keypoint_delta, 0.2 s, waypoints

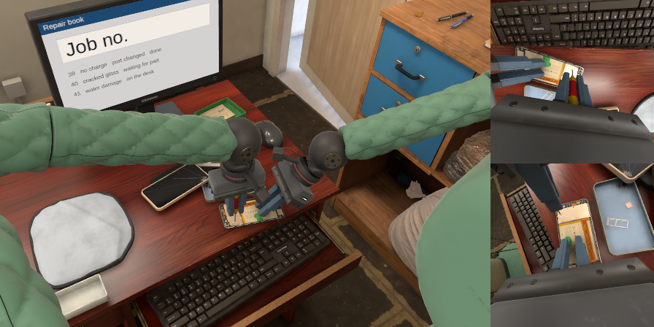R 72 803 648, -65 74 -18, -27 0 96, 13. L 8 767 616, -1 100 2, -93 0 -36, 13. Base. Camera 824, 3 71 70, 100 -4 0

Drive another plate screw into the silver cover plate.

R499506500503501499503501499 L500498502517501494481501501 B500500500
